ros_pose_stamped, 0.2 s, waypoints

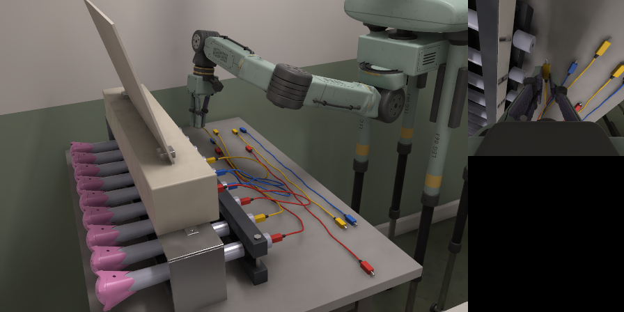R 639 -355 91, 21 3 -98, -97 -15 -21, 13. Base. Camera 1235 771 600, -48 -75 -45, -83 56 -4
pose: {position: {x: 0.6390, y: -0.3551, z: 0.0907}, orientation: {x: -0.755, y: 0.647, z: -0.069, w: 0.081}}
gripper: {position: 0.0126}
base: {forward: 0.0000, left: 0.0000, turn_left: 0.000}

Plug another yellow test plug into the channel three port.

pose: {position: {x: 0.6276, y: -0.2629, z: 0.1279}, orientation: {x: -0.835, y: 0.543, z: -0.044, w: 0.070}}
gripper: {position: 0.0002}
base: {forward: -0.0006, left: -0.0002, turn_left: 0.000}
